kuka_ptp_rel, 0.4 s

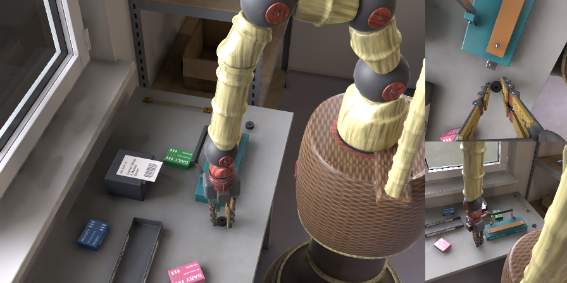R joints -25 19 46 106 0 8 -82, 389 171 775, 0 0 -100, -95 -30 0, 25. Torso joints 261. Camera 233 1126 2098, 13 -68 -72, -99 -17 -1

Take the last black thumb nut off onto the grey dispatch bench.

PTP_REL {A1 -0.01, A2 0.03, A3 -0.02, A4 -0.03, A5 -0.09, A6 0.06, A7 0.15}
GRIP(43.5)
